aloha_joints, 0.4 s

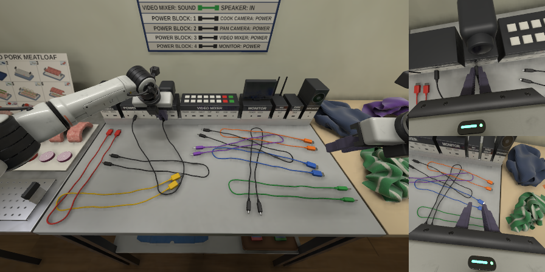R joints 24 72 -9 129 -113 90 40, 449 -360 170, 50 0 -87, -1 -100 0, 30. L joints 78 26 -79 67 -122 69 44, 698 190 72, 49 1 -87, 2 -100 -1, 11. Torso joints 394. Base. Head 1 45. Camera 149 2 505, 71 2 -70, 2 -100 0
[1.353, 0.461, -1.382, 1.168, -2.133, 1.203, 0.770, 0.08, 0.428, 1.262, -0.154, 2.254, -1.970, 1.579, 0.697, 0.24, 0.394, 0.000, 0.000, 0.000, 0.021, 0.784]

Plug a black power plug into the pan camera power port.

[1.350, 0.460, -1.378, 1.155, -2.140, 1.180, 0.764, 0.00, 0.433, 1.258, -0.159, 2.251, -1.972, 1.582, 0.695, 0.24, 0.393, 0.000, 0.000, 0.000, 0.021, 0.784]
